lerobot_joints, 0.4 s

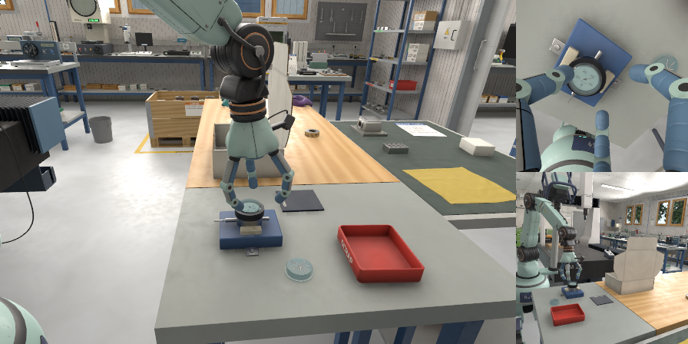R joints -20 5 111 -6 46 115, 407 142 102, 12 4 -99, -3 -100 -4, 68, tips 0 -42 146, 37 20 146, -36 21 147. Torso joints 180. Base. Camera 295 -351 376, 20 89 -41, 98 -21 2
{"j1.pos": -19.6, "j2.pos": 4.9, "j3.pos": 111.4, "j4.pos": -5.5, "j5.pos": 46.3, "j6.pos": 114.5, "grip.pos": 48, "thumb_x.pos": 0.0, "thumb_y.pos": -42.3, "thumb_z.pos": 146.2, "index_x.pos": 36.9, "index_y.pos": 20.2, "index_z.pos": 146.1, "middle_x.pos": -36.2, "middle_y.pos": 21.2, "middle_z.pos": 146.5, "t1.pos": 179.5, "forward.pos": 0.0, "left.pos": 0.0, "turn_left.pos": 0.0}

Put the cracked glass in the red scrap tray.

{"j1.pos": -11.3, "j2.pos": 1.3, "j3.pos": 117.2, "j4.pos": -3.4, "j5.pos": 33.6, "j6.pos": 66.7, "grip.pos": 48, "thumb_x.pos": 0.0, "thumb_y.pos": -42.5, "thumb_z.pos": 146.2, "index_x.pos": 37.2, "index_y.pos": 19.9, "index_z.pos": 146.0, "middle_x.pos": -36.1, "middle_y.pos": 21.6, "middle_z.pos": 146.3, "t1.pos": 179.5, "forward.pos": -0.1, "left.pos": 0.0, "turn_left.pos": 0.0}
